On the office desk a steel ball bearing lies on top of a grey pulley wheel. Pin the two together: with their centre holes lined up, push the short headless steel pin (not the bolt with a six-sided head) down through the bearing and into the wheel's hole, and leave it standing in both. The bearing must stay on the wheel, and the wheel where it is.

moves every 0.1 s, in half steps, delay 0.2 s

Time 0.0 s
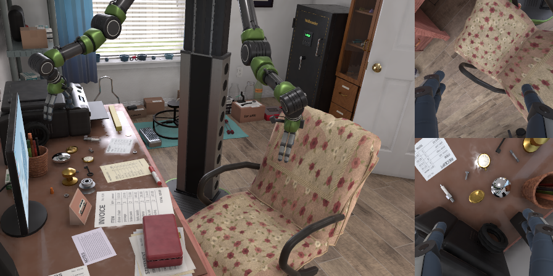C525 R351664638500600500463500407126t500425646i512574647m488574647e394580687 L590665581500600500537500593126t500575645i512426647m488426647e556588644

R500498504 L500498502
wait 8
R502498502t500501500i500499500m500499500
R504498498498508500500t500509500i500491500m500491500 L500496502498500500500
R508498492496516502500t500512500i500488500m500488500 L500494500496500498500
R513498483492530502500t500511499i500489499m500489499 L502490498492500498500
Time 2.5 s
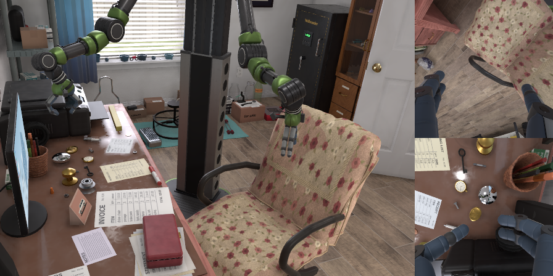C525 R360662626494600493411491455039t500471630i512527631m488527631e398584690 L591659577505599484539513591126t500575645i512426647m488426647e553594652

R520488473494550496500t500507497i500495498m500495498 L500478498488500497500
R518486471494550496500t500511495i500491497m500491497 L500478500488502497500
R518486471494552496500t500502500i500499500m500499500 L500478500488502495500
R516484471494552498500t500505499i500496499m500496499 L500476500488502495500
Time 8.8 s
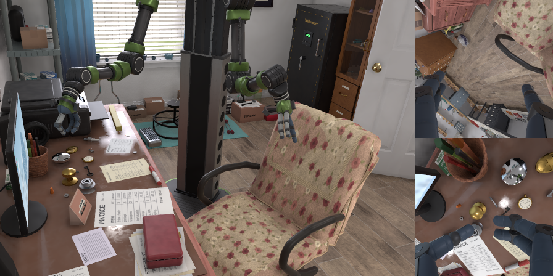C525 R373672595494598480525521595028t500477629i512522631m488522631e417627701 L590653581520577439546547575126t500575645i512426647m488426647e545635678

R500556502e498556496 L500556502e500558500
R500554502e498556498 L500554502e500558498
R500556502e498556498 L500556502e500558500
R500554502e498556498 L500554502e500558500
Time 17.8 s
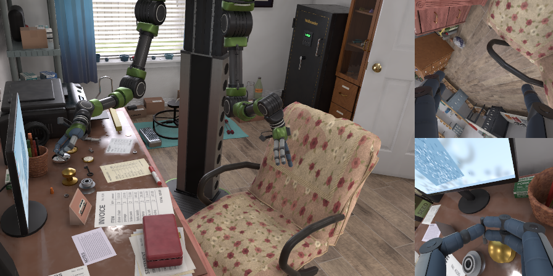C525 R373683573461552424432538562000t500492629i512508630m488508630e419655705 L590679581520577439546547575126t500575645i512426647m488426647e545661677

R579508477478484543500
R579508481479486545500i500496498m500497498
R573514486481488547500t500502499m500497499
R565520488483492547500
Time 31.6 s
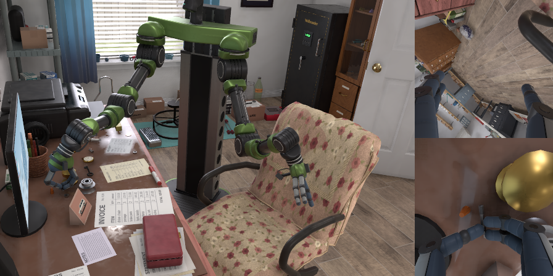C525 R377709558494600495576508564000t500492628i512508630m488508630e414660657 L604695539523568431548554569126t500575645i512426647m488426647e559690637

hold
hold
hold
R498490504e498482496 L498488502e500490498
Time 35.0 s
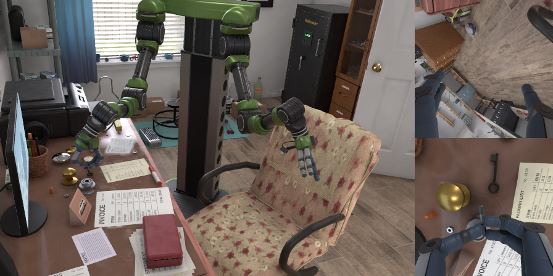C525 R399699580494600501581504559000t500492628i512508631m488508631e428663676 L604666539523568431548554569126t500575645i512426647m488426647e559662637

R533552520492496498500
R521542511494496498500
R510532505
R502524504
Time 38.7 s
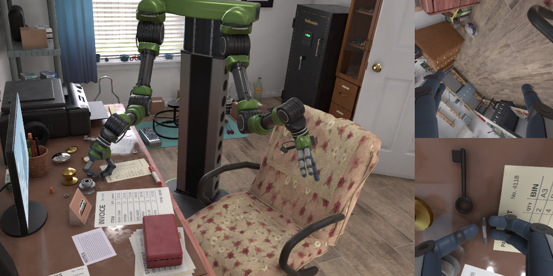C525 R404714590495600496580507560012t500485629i512514631m488514631e429672688 L604666539523568431548554569126t500575645i512426647m488426647e559662637

Rt500505500i500495500m500495500
Rt500505500i500495500m500495500
Rt500501499i500499499m500499499
R498500502t500503497i500498497m500498497
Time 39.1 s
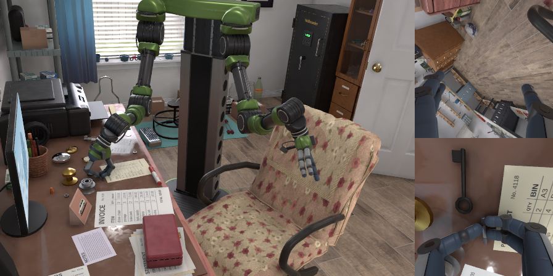C525 R404714590495600496580507560002t500490630i512509631m488509631e429672688 L604666539523568431548554569126t500575645i512426647m488426647e559662637

hold
Rt500504498i500497498m500496498
hold
Rt500503499i500496499
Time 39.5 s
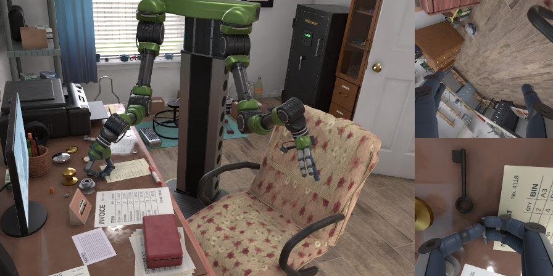C525 R404714590495600496580507560000t500492628i512509630m488509630e429672688 L604666539523568431548554569126t500575645i512426647m488426647e559662637

Rm500496499
Rt500504498
hold
Rt500505497i500495498m500495498
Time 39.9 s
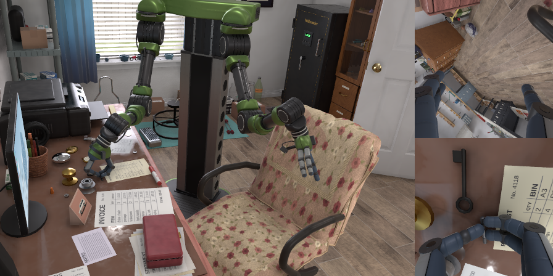C525 R404714590495600496580507560000t500492628i512508630m488508630e429672688 L604666539523568431548554569126t500575645i512426647m488426647e559662637

hold
hold
R498498502
R498494502
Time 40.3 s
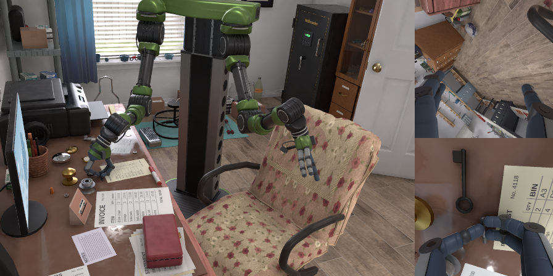C525 R404714590495600496580507560000t500492628i512508630m488508631e429672688 L604666539523568431548554569126t500575645i512426647m488426647e559662637

R498486502
R498482502
R500480500500498504500
R500484500500494506500
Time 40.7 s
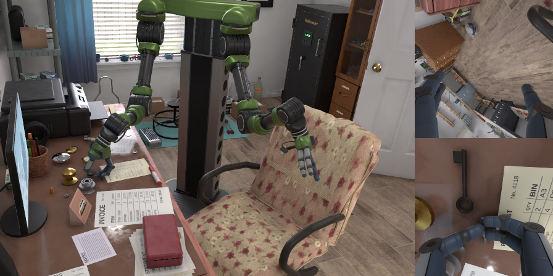C525 R404713589495600496580507560000t500492629i512508631m488508631e429672688 L604666539523568431548554569126t500575645i512426647m488426647e559662637

R500484496501490512500
R500482494501486518500
R497474488501480526500
R495466484502474534500
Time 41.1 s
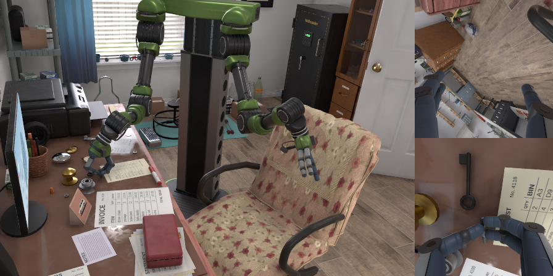C525 R404711589491600496577509563000t500492629i512508631m488508631e430672687 L604666539523568431548554569126t500575645i512426647m488426647e559662637

R493460480502472538500
R493458478500470542500
R489458479500470542500
R487458479500470542500
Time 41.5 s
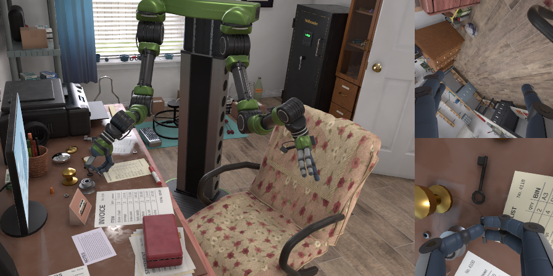C525 R403706586474597495566521572000t500492629i512508631m488508631e433672687 L604666539523568431548554569126t500575645i512426647m488426647e559662637

R483460479501472544500
R483460477501472544500
R483464477501472544500
R483466479501472544500
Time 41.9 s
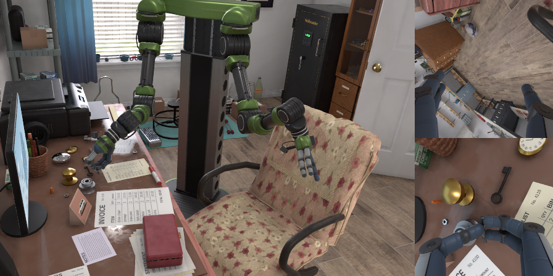C525 R400699582454588490547534581000t500492629i512508631m488508631e435672688 L604666539523568431548554569126t500575645i512426647m488426647e559662637

R485470479503474544500
R487474481505474544500
R491478480506474544500
R493484482508474544500
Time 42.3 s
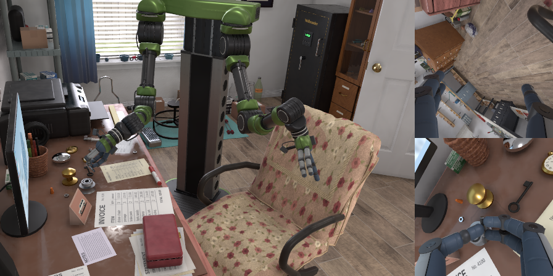C525 R397694578436575482525542587000t500492629i512508631m488508631e436673689 L604666539523568431548554569126t500575645i512426647m488426647e559662637

R497488482510474543500
R499492484510474543500
R501496484512476543500
R501498484512476543500
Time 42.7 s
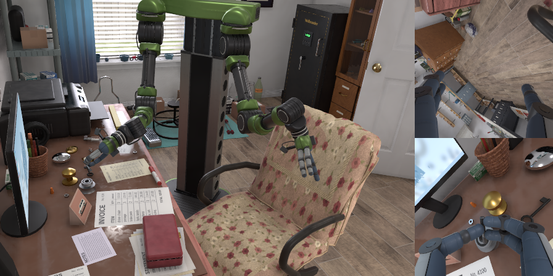C525 R396691575423559476503541591000t500492629i512508631m488508631e436674691 L604666539523568431548554569126t500575645i512426647m488426647e559662637

R501498484514478543500
R501500486516478543500
R501502486516478543500
R503504486516476543500
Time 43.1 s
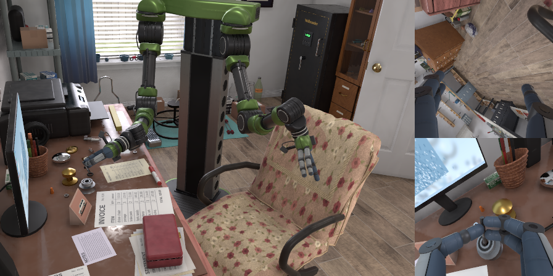C525 R396690572415542469482532593000t500492629i512508631m488508631e437675692 L604666539523568431548554569126t500575645i512426647m488426647e559662637

R503504486516476543500
R503504486516478543500
R503504486514480539500
R503504488514482533500
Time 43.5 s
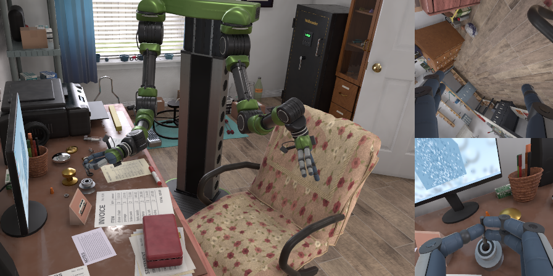C525 R396691569411524461465517592000t500492629i512508631m488508631e436676693 L604666539523568431548554569126t500575645i512426647m488426647e559662637

R504504492509486526500
R504502496507490518500
R502500498505494512500
R502500500
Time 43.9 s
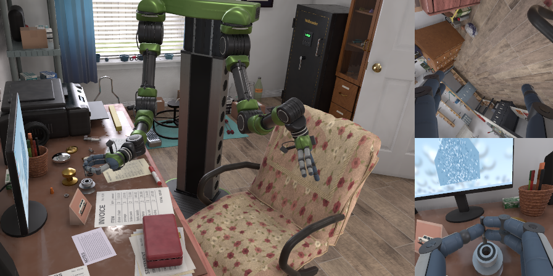C525 R397691566412511454454503589000t500492629i512508631m488508631e436676694 L604666539523568431548554569126t500575645i512426647m488426647e559662637

hold
hold
hold
R500504506
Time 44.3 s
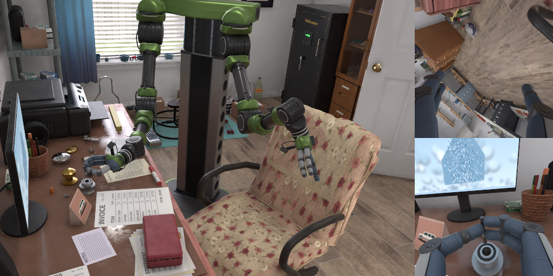C525 R397692566412509453453500588000t500492629i512508631m488508631e436676694 L604666539523568431548554569126t500575645i512426647m488426647e559662637

R502512508
R502518508
R500518506
R500514504
R498510504
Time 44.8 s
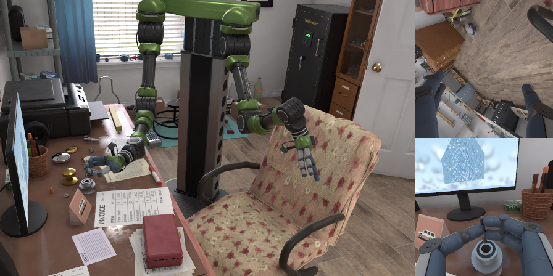C525 R398694566412509453453500588000t500492629i512508631m488508631e436676694 L604666539523568431548554569126t500575645i512426647m488426647e559662637

R498506502
hold
hold
hold
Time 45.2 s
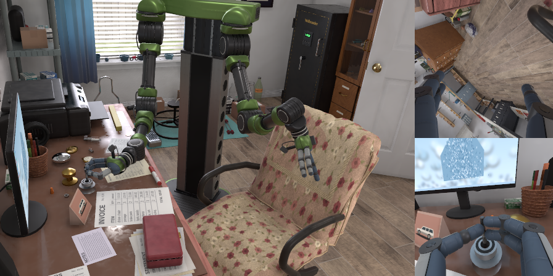C525 R398696567412509453453500588000t500492629i512508631m488508631e436676694 L604666539523568431548554569126t500575645i512426647m488426647e559662637

hold
R500500504
R500504504
R500508504
R498512502
R498512502
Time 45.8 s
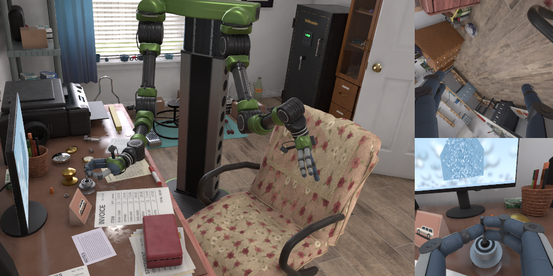C525 R398696567412509453453500588000t500492629i512508631m488508631e436676694 L604666539523568431548554569126t500575645i512426647m488426647e559662637

R498512502
R498508502
R500506504
R500504504
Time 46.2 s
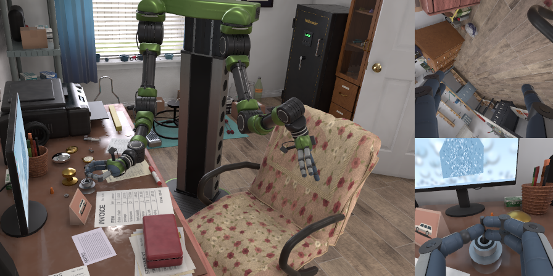C525 R398698567412509453453500588000t500492629i512508631m488508631e436676693 L604666539523568431548554569126t500575645i512426647m488426647e559662637

hold
R498502502
R498500502
R498500502
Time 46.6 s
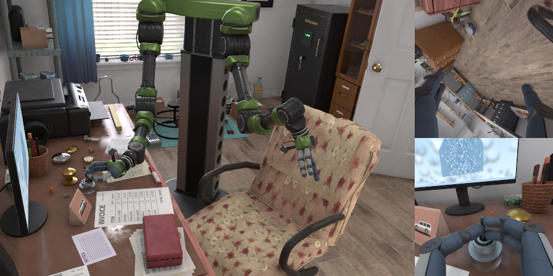C525 R398699567412509453453500588000t500492629i512508631m488508631e436676693 L604666539523568431548554569126t500575645i512426647m488426647e559662637

Rt500505497m500495496
R500502502
hold
hold
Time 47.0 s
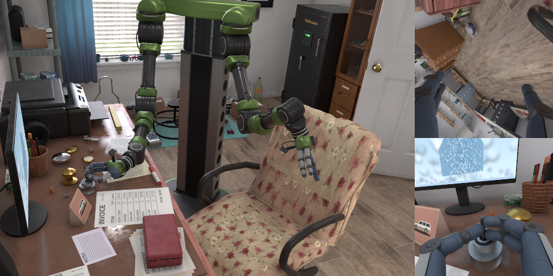C525 R398700567412509453453500588000t500491629i512508630m488508630e436676693 L604666539523568431548554569126t500575645i512426647m488426647e559662637

R498500504
Rm500496499
hold
hold
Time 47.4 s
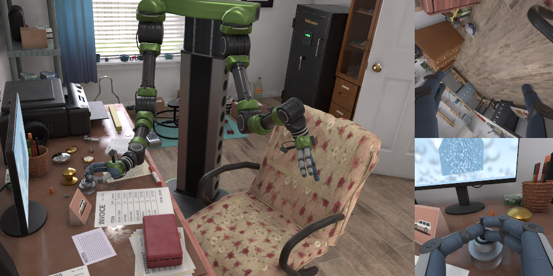C525 R398700566412509453453500588000t500491629i512507630m488507629e436676693 L604666539523568431548554569126t500575645i512426647m488426647e559662637

hold
R500498502t500503498i500498499m500498499
Rt500501500i500499500m500499500
Rt500499500i500501500m500501500
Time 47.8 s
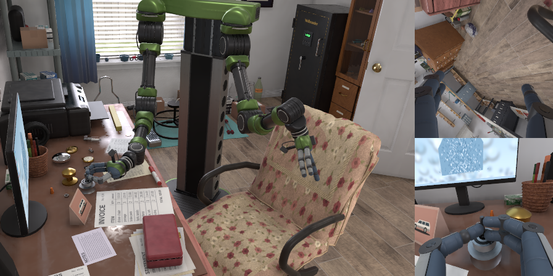C525 R398700567412509453453500588000t500491629i512507630m488507630e436676693 L604666539523568431548554569126t500575645i512426647m488426647e559662637

Rt500497500i500503500m500503500
Rt500495500i500505500m500505500
Rt500490500i500511500m500511500
Rm500509501
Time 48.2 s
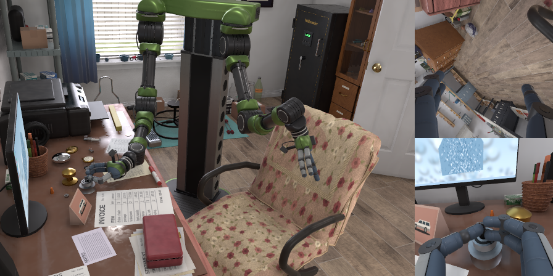C525 R398700567412509453453500588002t500489629i512509630m488509630e436676693 L604666539523568431548554569126t500575645i512426647m488426647e559662637

Rm500507501
hold
Rt500499500
R498494504498500498500
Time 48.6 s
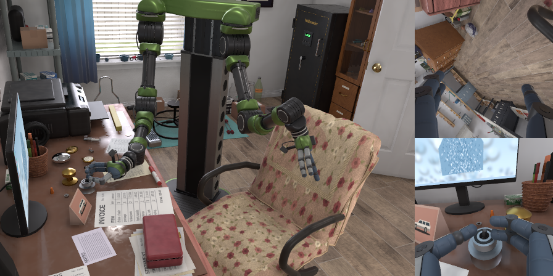C525 R398700567412509453453500588021t500480629i512518630m488518630e436676693 L604666539523568431548554569126t500575645i512426647m488426647e559662637

R500486504496500498500
R502474506492500498500
R508456508488500501500
R515438511482498501500
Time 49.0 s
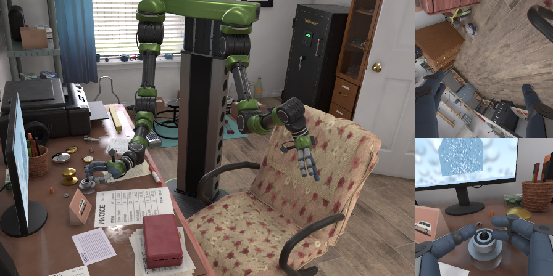C525 R398699567412509453453501588022t500480629i512519630m488519631e436676693 L604666539523568431548554569126t500575645i512426647m488426647e559662637

R523422517478496499500
R529414520476494499500
R535412524476494499500
R535420524478494499500
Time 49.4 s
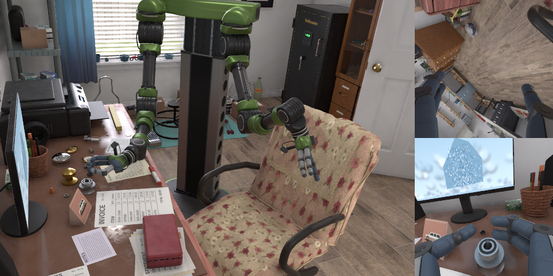C525 R401689568413504451451510587022t500480629i512519630m488519631e437678697 L604666539523568431548554569126t500575645i512426647m488426647e559662637

R531438520482494499500
R521456517
hold
hold
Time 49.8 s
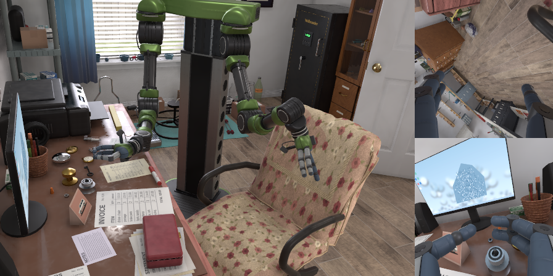C525 R406678571415499448449519584022t500480629i512519630m488519631e438680702 L604666539523568431548554569126t500575645i512426647m488426647e559662637

R500494504498500500500
hold
hold
hold
